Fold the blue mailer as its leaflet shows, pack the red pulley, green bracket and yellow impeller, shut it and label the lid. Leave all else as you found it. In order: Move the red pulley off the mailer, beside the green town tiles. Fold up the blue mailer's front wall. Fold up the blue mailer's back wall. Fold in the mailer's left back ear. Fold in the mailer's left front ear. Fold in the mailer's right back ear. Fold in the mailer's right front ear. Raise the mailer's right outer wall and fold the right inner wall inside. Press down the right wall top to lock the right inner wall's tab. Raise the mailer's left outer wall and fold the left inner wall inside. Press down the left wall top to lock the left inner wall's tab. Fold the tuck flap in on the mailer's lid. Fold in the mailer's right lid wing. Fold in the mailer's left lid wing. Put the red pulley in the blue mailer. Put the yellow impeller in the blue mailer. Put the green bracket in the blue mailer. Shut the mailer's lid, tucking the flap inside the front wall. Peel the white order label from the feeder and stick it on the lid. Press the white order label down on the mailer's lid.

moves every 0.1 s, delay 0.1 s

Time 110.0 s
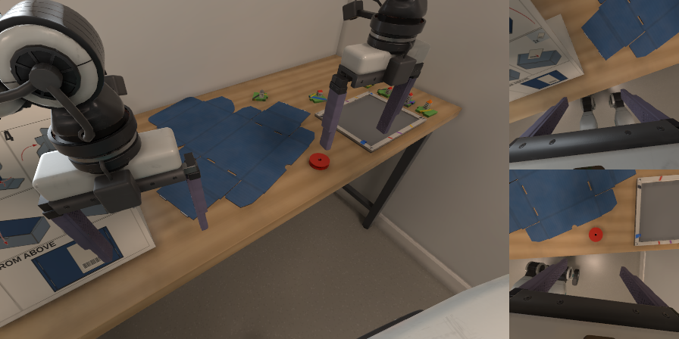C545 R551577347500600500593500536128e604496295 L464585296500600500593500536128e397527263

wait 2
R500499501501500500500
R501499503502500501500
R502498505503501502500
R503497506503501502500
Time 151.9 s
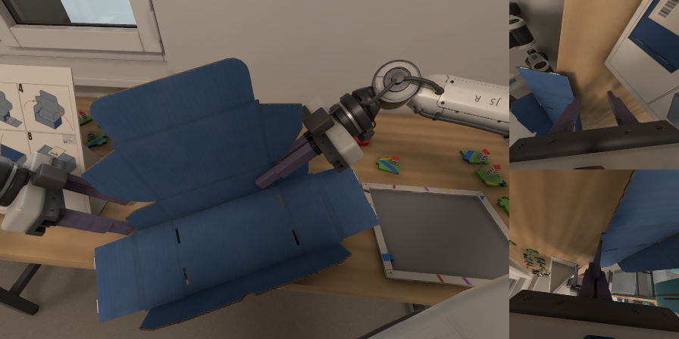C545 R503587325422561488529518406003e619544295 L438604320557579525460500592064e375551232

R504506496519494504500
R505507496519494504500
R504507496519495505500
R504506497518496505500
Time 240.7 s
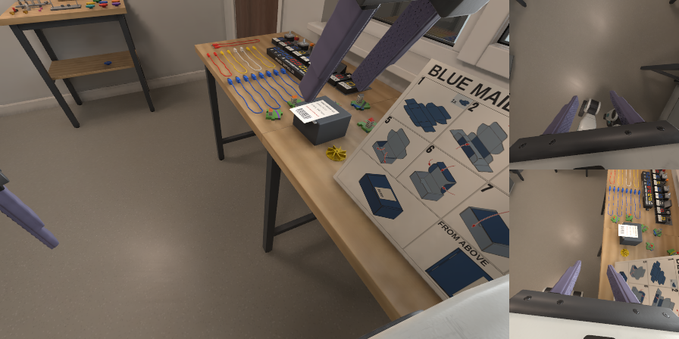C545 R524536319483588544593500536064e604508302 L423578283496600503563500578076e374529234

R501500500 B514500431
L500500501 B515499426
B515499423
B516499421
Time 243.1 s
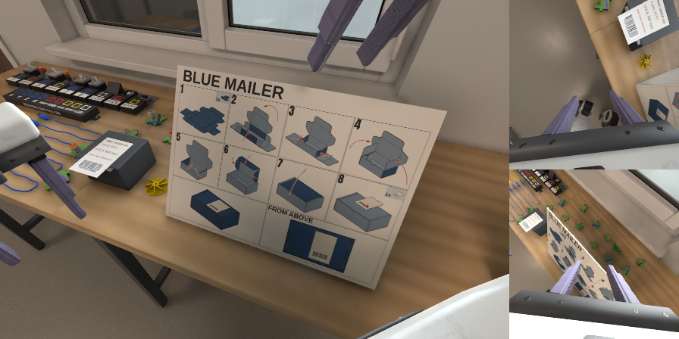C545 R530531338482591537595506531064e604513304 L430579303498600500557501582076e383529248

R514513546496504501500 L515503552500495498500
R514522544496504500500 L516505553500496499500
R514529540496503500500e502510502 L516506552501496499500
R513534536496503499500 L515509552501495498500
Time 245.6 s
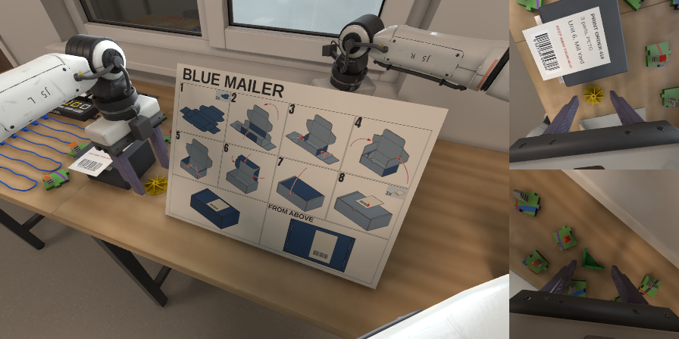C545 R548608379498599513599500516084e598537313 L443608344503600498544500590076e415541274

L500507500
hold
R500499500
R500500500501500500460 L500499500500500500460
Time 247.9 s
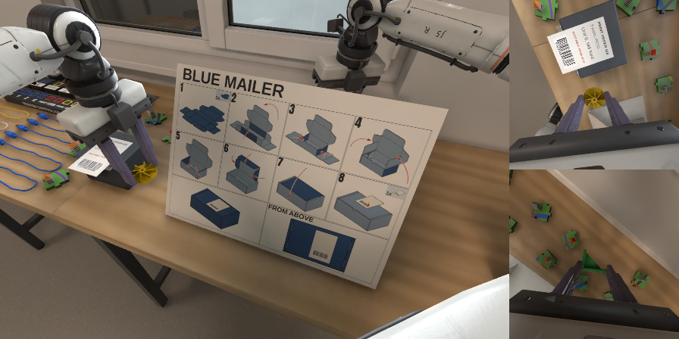C545 R547586376495599515598502518059e602530311 L441590335504600504551494586050e399533265

R493452479504496504500 L488480455503509500500
R490453478504496504500 L488481455502509501500
R489454477504496504500 L487483454501508502500
R489454478504496504500 L487484454500508503500
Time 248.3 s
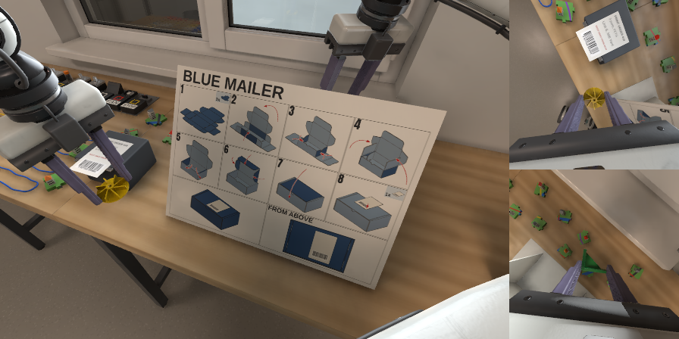C545 R543566367488597521597507524059e606525307 L436582315504599510563490577050e385531251

R488454479504496503500 L486486453499508503500
R487454479504497502500 L485487453499508503500e481491466
R485454477505497502500 L484490453498508504500
R484457475505497501500 L484495453497508505500
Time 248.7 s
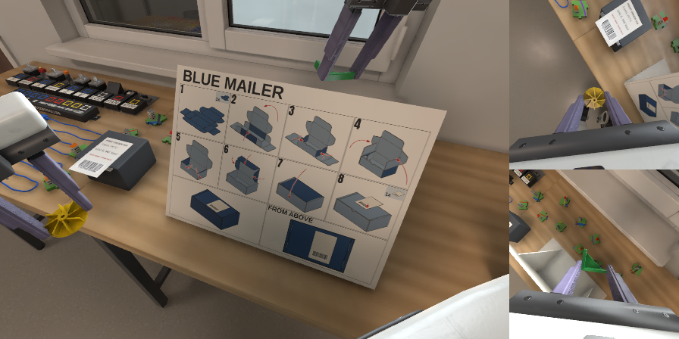C545 R538545358482595527595509529059e605519306 L429576295500599511572493569050e376528236

R483461472505498501500e493480499 L485500456496507506500
R483470465505498500500 L491502473
R484480459505498499500e499481493 L497501491498501501500
R486495456505498499500e504485490
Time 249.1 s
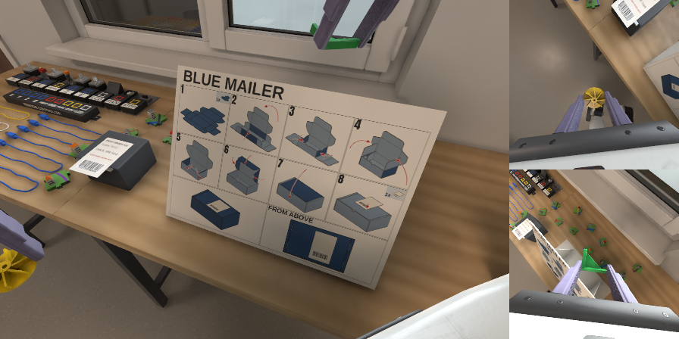C545 R531530344481592535594507534059e603511305 L424576281494600508577499564050e373528228

R488508453505498499500e505492492 L500500500
R489516453505498498500e503495495
R490518457505499498500
R494513474
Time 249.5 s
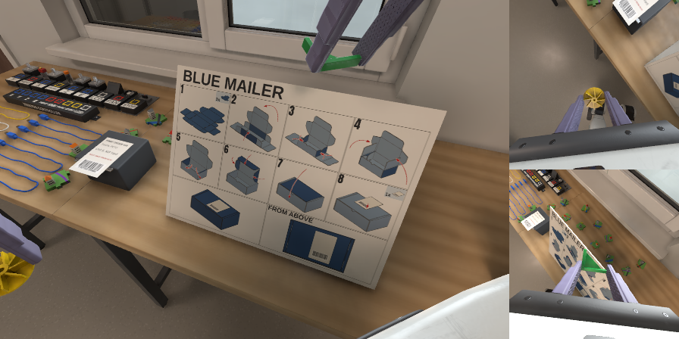C545 R526533324483589543593501536059e604507302 L424576280495600507577500564050e373528228

R497505491
hold
hold
L500500500
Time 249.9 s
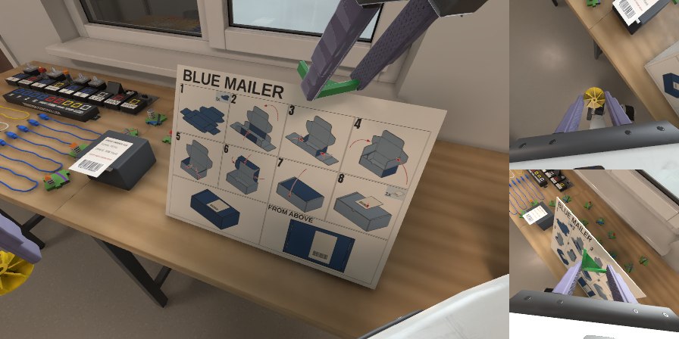C545 R524536320483588544593500536059e604507302 L424576280495600507577500564050e373528228

hold
B499500502
B498500509
B496500520
B494500531
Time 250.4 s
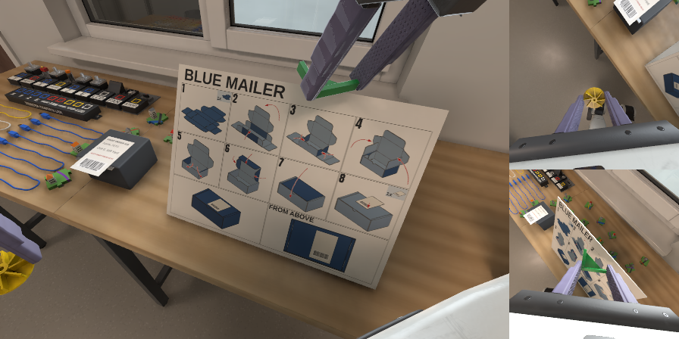C545 R524536320483588543593501536059e603507303 L424576280494600507577500564050e373528227

L499500499 B492500540
B491499549
R499500500 B489499557
B487499564
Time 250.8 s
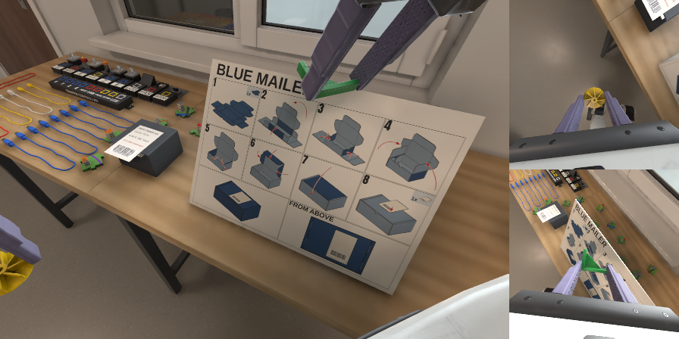C545 R524536320483588543593500536059e602507304 L424576280495600507577500564050e373528224

B486500569
B485499574
B485499577
R500500500500499500500 L500500499 B485499579
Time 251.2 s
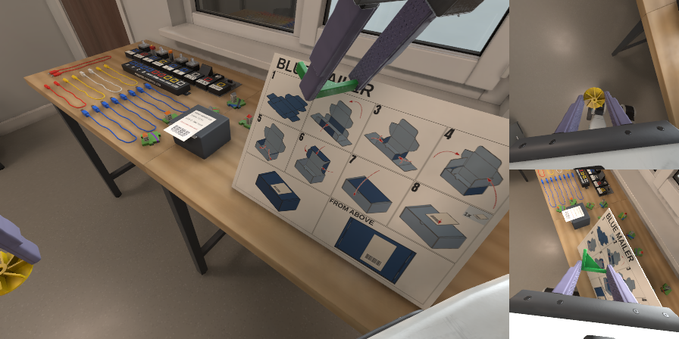C545 R524536320483588543593500536059e601507304 L424576280495600507577500564050e373528223

B485499579
B484499578
B485499576
B486499572
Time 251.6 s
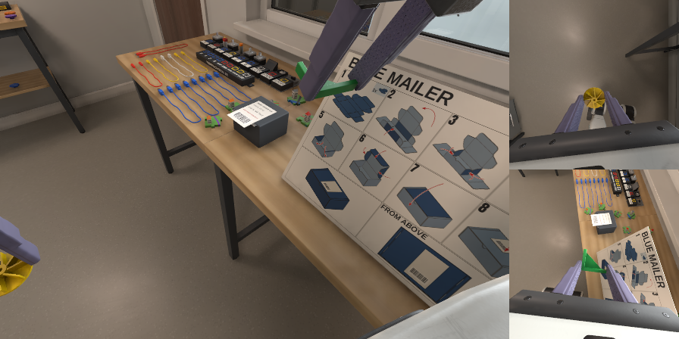C545 R524536320483589543593500537059e601507304 L424576280495600507577500564050e373528223

R500500500 B487499567
B488499560
B490499553
R501500500 L500500501 B491500544
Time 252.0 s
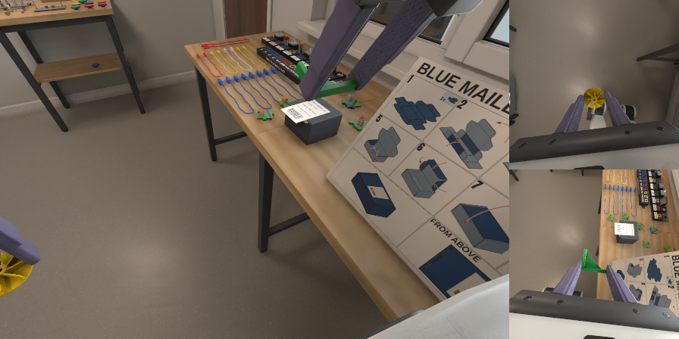C545 R524536320483588543593500537059e603507302 L424576280495600507577500564050e373528228

B493500535
B495500525
R501500500 L501500501 B497500515
R501500500500501500500 B498500505
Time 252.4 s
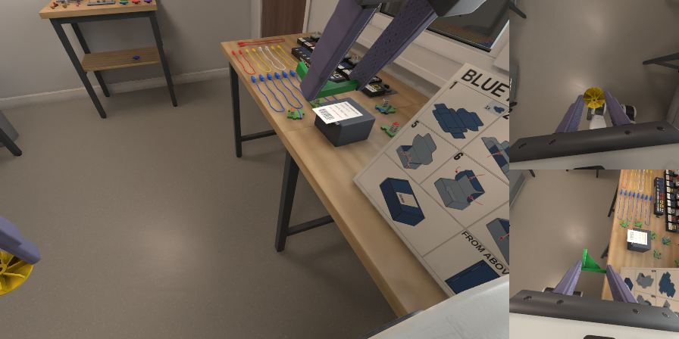C545 R524536320483588543593500537059e603507302 L424576280495600507577500564050e373528228

R501500500 B493500500
B482500499
L501499499 B470500500
B459500500
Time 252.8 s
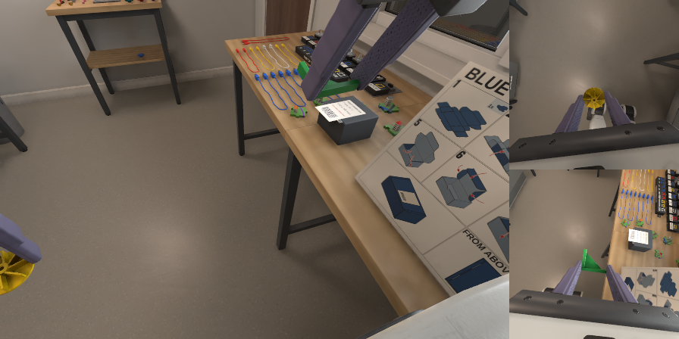C546 R524536320483589543593500536059e604507300 L424576280495600506577500564050e374528226

B451500500
B444500500
B438500501
B435500500
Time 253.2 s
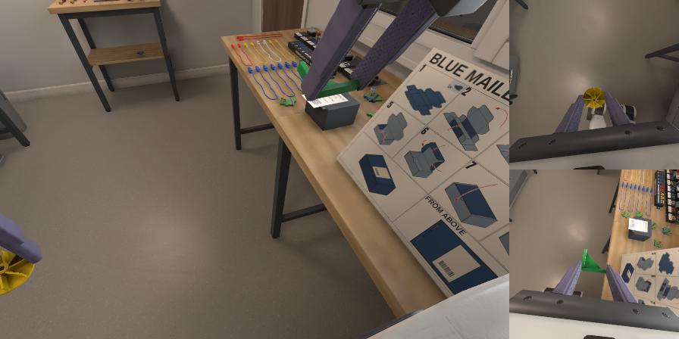C545 R524536320483589543593500536059e604507302 L424576281495600507577500564050e373528228

B434500500
B435500500
B438500500
B443500500
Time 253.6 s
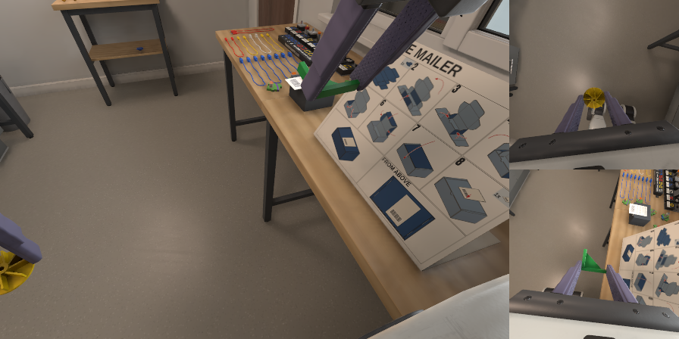C545 R524536320483588544593500536059e605507299 L424576281495600507577500564050e374528225

B449500500
B458500500
B468500500
B479500500
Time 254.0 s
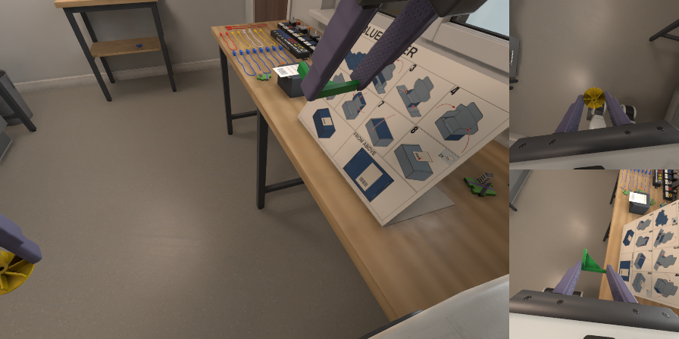C545 R524536320483588544593500536059e604507301 L424576281494600507577500564050e373528227

B490500500
B497500498
B500500492
B500500483
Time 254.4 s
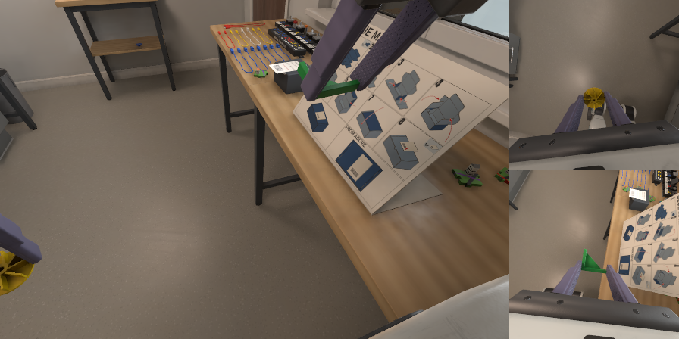C545 R524536320483588544593500536059e604507302 L424576281495600507577500564050e373528229

B499500475
L501500500500501500500 B498500467
R501500500 B498500460
B498500454
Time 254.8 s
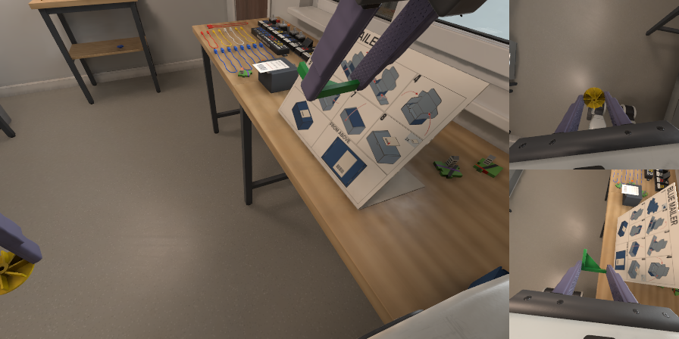C545 R524536320483588543593500536059e605507300 L424576281495600507578500563050e373528231

L500500501 B498500448
B497500441
B497500435
B497500431
